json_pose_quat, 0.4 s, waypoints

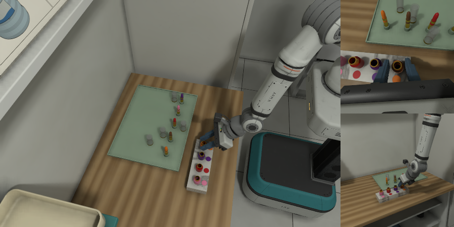R 542 345 821, 65 16 -74, 23 -97 -1, 34. Camera 513 875 1713, 18 -57 -80, -96 -28 -1
{"arm": {"position": [0.542, 0.345, 0.821], "rotation": [0.045, -0.927, -0.109, -0.357], "gripper": 0.034}}

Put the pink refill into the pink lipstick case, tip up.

{"arm": {"position": [0.576, 0.308, 0.872], "rotation": [0.033, -0.930, -0.078, -0.357], "gripper": 0.027}}
